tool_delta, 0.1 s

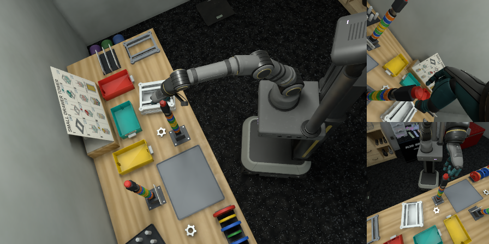R -264 1069 539, -6 96 27, -97 1 -23, 26, tips 12 12 104, 13 66 105, 5 36 62. Base. Camera 2268, -15 92 37, 99 16 0

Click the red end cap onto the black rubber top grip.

R497501495501531500499t500500500i500500500m500501499 B500500500
